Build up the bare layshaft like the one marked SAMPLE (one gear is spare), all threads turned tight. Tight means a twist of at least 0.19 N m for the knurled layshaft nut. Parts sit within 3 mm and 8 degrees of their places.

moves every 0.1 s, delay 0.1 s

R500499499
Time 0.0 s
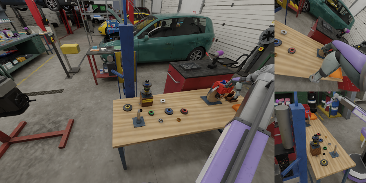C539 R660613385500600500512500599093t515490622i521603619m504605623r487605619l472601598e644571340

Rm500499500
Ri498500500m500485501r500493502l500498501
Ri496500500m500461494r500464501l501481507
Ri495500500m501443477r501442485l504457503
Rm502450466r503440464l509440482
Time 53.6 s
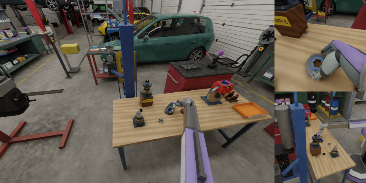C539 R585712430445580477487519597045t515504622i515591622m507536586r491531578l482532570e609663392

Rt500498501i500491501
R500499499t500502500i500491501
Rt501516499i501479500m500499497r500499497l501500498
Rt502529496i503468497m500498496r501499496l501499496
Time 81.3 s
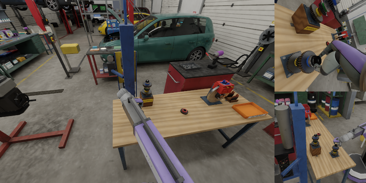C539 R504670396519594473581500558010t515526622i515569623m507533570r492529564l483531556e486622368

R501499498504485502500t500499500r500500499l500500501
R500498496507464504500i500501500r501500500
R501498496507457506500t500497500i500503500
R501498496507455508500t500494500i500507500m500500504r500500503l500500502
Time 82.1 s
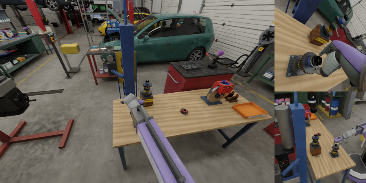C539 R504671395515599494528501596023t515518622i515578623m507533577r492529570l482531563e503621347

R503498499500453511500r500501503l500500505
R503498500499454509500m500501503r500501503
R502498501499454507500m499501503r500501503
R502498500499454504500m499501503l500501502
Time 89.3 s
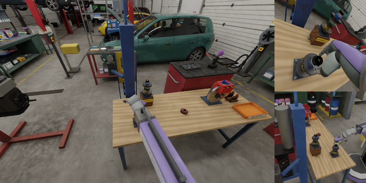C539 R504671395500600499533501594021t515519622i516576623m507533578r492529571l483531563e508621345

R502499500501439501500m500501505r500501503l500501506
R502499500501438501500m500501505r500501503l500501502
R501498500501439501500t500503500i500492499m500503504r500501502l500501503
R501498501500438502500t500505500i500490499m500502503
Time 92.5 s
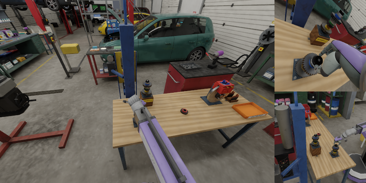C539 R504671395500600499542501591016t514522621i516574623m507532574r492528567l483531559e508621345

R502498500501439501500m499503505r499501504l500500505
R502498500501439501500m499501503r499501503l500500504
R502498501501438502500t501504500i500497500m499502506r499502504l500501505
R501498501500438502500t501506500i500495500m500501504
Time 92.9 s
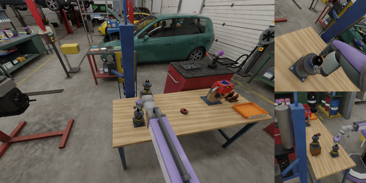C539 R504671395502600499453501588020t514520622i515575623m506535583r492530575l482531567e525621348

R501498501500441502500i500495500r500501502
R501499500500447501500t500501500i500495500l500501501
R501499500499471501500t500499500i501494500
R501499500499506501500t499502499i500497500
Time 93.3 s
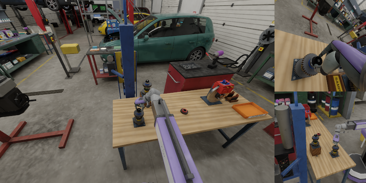C539 R504671395501600501408500538014t515524622i515570623m506536586r491532579l482532570e534621365

R501499499499538501500t500510498i501492499m500500499r500499497l501500499
R501499498500554500500t501518495i502486497m500498496r500499496l501499496
R501499499500559500500t503520494i503481496r500499496l502499496
R501498499501561500500m500498496r500499496l502499496
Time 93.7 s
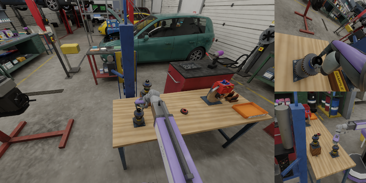C539 R504671395500600499419501559012t514526622i515568623m506535585r491531577l482532569e532622357

R501498499501562500500i502480495m500498496r500499496l502500496
R500498499501562500500m500499496r500499496l501499496
R500498500501562499500t504517495m500499496r500499496l501499496
R500498500501561499500m500499496r500499496l500499496
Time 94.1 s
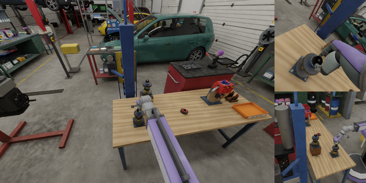C539 R504671395499600499488501599009t514527622i515569623m506533580r492530573l484531563e519622344

R501498499501561499500m500499496r500499496
R501498499501562499500m501499496r500499496
R500498499500563499500m501499496r500499496l500501499
R500498499499562499500
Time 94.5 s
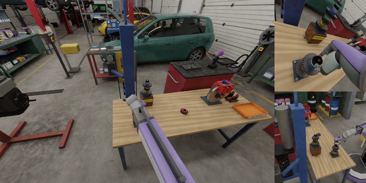C539 R505671395499600500564501577009t515527622i515568623m507532575r492528568l483530559e501622348

R500498499499559499500t501509498i501490499m500500499r500500499
R500498499499554499500t499500500i500499500m499501502r500500502l500499501
R500498499499540499500t500499500i500501500l500499501
R500498499499521499500
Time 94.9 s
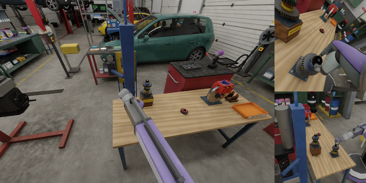C539 R505671395500600501600500510010t515526622i515570623m507532573r492528567l483530558e489621365

Rt501499500m500500501
Ri500501500
R501499500t500495500i500504500m500500501r500501500l500500501
Ri500505500m500501503r500501503l500500504
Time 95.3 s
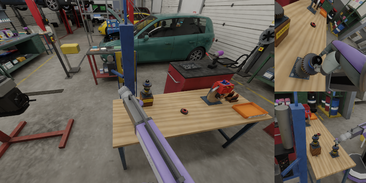C539 R504671395501600500600500491013t515525622i515572623m507532575r492528569l483530559e487621371

Rm500502506l500501507
Ri500501500m500502506r500501503
R501499499500490500500m500503505r500501503
R501499499500472500500m500501503r499501503l499502505
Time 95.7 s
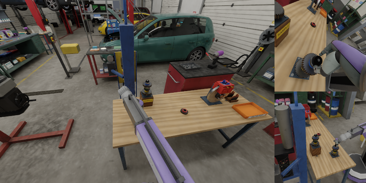C539 R505671395501600500600499491020t515520622i515576623m507534581r492529572l483530564e487621371

R501499499500455501500m500501503r499501503
R501499498500445501500r500501503l500502504
R501499498501440500500m499501503r500501502
R501499499501439500500
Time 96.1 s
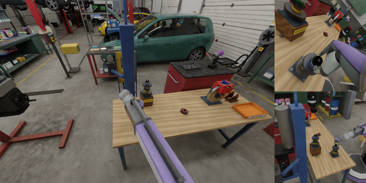C539 R504671395500600499591501541021t515520622i515576623m507536585r491531577l482532569e492621358

R501499499501439501500l500500501
R501499499501439501500l500500501
R501499499501439501500
R501498499501438501500
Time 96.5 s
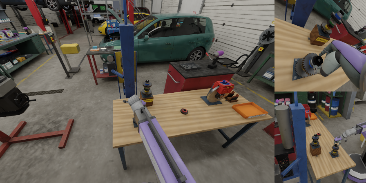C539 R504671395501600499533501594021t515520622i515576623m506536587r491531578l482532570e508622345

R502498500501438501500
R502498500501439502500
R502499501501439502500t500504500i500489499
R501498501500439502500t500505500i500488499
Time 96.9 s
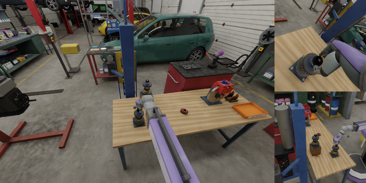C539 R504671395502600499453501588021t515520622i515576623m506536587r491531578l482532570e525622348

R501498501500442502500t500505500
R502498500500447502500t500501500i500499500
R502498499500471501500t500506498i501494499m500500499r500500499l501500500
R502499499499507501500t501513496i502487497m501498496r500499496l501499497
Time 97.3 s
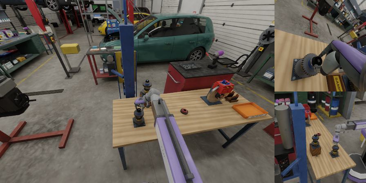C539 R504671395501600501408501538014t515523622i515568623m506536587r491531578l482532570e534622365

R501499498499538500500t501515496i503483497l502499496
R501499498499553500500t501513497i502486498m500498496r500499496
R501499498500559500500t503514496i502484497m500498496r500499496l502500496
R501499499501562500500t504515496i502482496m500498496r500499496l501499496
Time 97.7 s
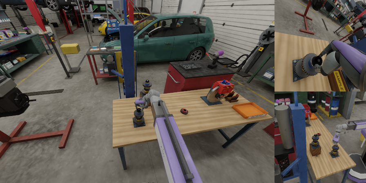C539 R504671395501600499419501559011t513525621i516568623m507534583r492530575l483531566e532622357

R501499498501562500500t505516495i502481495m500499496r500499496l501499496
R500499498501562500500m500499496r500499496l501499496
R500499499501561500500i503481496m500499496r500499496
R500499499501562499500m500499496r500499496l500500498
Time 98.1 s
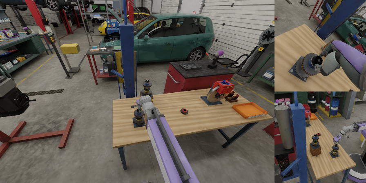C539 R504672395500600499487501599010t514526621i515568623m507533578r492529571l484530561e519622344

R500499499501562499500m500499496r500499496l500501498
R500499499501563499500
R500499499500563499500t504514496m500500497r500500497l500501499
R500499500499563499500
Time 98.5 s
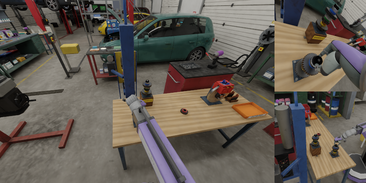C539 R504672395499600500555500583009t514526621i516569623m507532574r492528567l483530558e501622348

R500499500499558499500t502507498i501490498m500500499r500500499
R500499500499553499500t499500500i500501500m500500501r500500501l500500501
R500498499500529499500
R500498499499494500500t500499500
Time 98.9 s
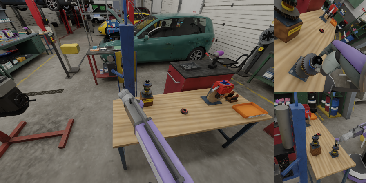C539 R505672395500600500599500510010t514526621i516570623m507532572r492528566l483531557e488622366

R501499499499463500500i500499500m500500501
R501499499500446500500t500498500i500501500
R501499499500440500500t500495500i500504500m500500501
R501499499501439500500t501495500i500505499m500502505r500501505l500499505
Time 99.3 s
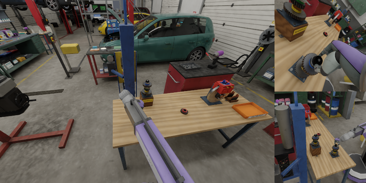C539 R504672395500600499591500541013t514524621i516572623m507532573r492528567l483531558e492622358

R501499499501438501500i500503500m500501506r500501506l500500504
R501499499501438501500t500499501i499501500m500501504l500501508
R501498499501439501500t500500501m500503508r499502506l500501507
R501498500501439501500i499499500r499501503l500501504
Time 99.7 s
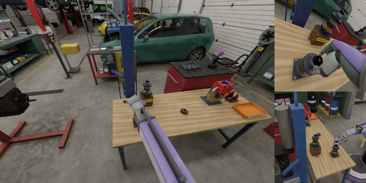C539 R504672395501600499532501595020t515520622i516576623m507533578r492529572l483531563e508622345

R502498500501439501500i500499500m499503506r500501503l500501502
R502498501501439502500r500501502l500501502
R501498500500439502500t500504500i500494500m500501502l500501504
R501498501500438502500t500506500i500492500m500500501
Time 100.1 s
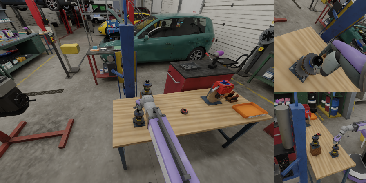C539 R504672395501600499454501589021t515520622i515575623m506536586r492531577l482532568e525622348

R501499501500441502500i500492500
R502499501500447502500t500505499i500493499
R501499500500471501500i501494499r500500499
R501498499500507501500t501512497i502488498m500499497r500499496l500499498
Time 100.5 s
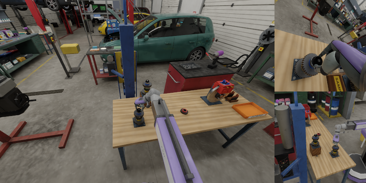C539 R504672395501600501405500530014t515524622i515568623m506536587r491531579l482532570e534622365

R501499499499538500500t500518494i503481496m500498496l501499496
R501499499499554500500t501519494i503481496m500498496r500499496
R501499499500559500500m500498496r500499496l502500496
R501498499501561500500i502480495m501498496r500499496l501500496
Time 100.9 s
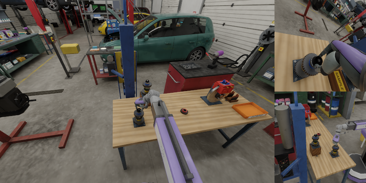C539 R504672395501600499419501559011t514526622i516567623m506535583r492530575l483531566e532622357

R501499499501562500500t505517494m501499496r500499496l501499496
R501499499501561500500t505517495m500499496r500499496l501499496
R501498499501561499500m500499496r500499496l501500496
R500498499501561499500m500499496r500499496l500500497
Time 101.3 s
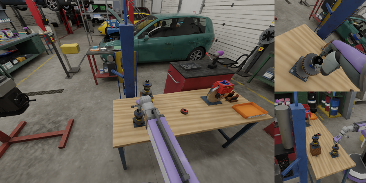C539 R504672395499600499488501599010t514526622i515568623m507533578r492529571l484530561e519622344

R500498499501563499500m500499496r500499496l500500498
R500499499500562499500m500499496r500500496l500500498
R500499499500562499500
R500498499500562499500t503516495m500500497r500500497
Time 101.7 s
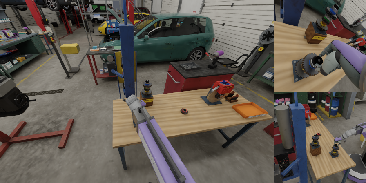C539 R504672395499600500564500577009t515526622i515568623m507532573r492528567l484531557e501622348

R500498499499559499500t501508498i501490499m500500499r500500499
R500498499499553499500t499500500i500499500m500500501r500500501l500500501
R500498499499530499500t500499500i500501500m500500502
R500499499499494500500
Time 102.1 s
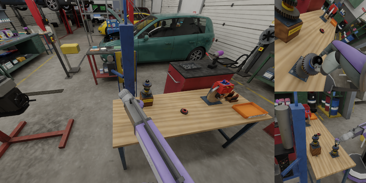C539 R505672395500600501598500518010t515526622i515569623m507532571r492528565l483531556e488622365

R500499499499463500500t501499500
R501499499500446500500t500498500i500500499
R501499499500440500500t500495500i500504500m500500501r500500501l500500501
R501498499500438500500i500505500m500502507r500501505l500500502
